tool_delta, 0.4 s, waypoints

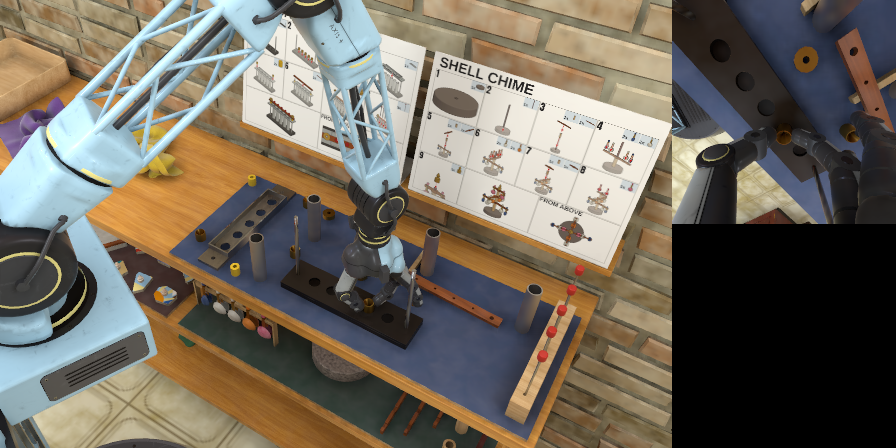R 80 1024 835, -1 100 -1, 94 1 33, 18, tips 0 -22 175, 30 95 176, 0 19 177, -30 95 176. Camera 1078, 1 70 72, 100 -1 0

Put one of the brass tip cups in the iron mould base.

R499501500500500500485t500512496i500500500m500482493r500500500
